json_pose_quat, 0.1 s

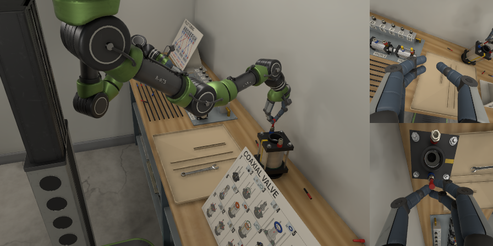R 738 11 1094, -3 -2 -100, -100 -3 3, 0, tips 0 -9 144, 12 12 147, -12 1 144. L 441 331 1181, 76 0 -65, 15 -97 18, 20, tips 0 19 145, 12 -18 147, -12 -18 147. Base. Camera 79 -917 1780, 24 80 -55, 96 -28 1
{"right": {"position": [0.738, 0.011, 1.094], "rotation": [0.017, 0.716, -0.697, -0.002], "gripper": 0.000, "thumb": [0.000, -0.009, 0.144], "index": [0.012, 0.012, 0.147], "middle": [-0.012, 0.001, 0.144]}, "left": {"position": [0.441, 0.331, 1.181], "rotation": [0.050, 0.901, 0.107, 0.417], "gripper": 0.020, "thumb": [0.000, 0.019, 0.145], "index": [0.012, -0.018, 0.147], "middle": [-0.012, -0.018, 0.147]}, "base": [0.000, 0.000, 0.000]}

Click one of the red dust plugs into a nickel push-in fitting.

{"right": {"position": [0.738, 0.011, 1.090], "rotation": [0.021, 0.716, -0.697, -0.005], "thumb": [0.000, -0.002, 0.141], "index": [0.012, 0.001, 0.142], "middle": [-0.012, 0.000, 0.143]}, "left": {"thumb": [0.000, 0.018, 0.145], "index": [0.012, -0.019, 0.147], "middle": [-0.012, -0.017, 0.146]}}
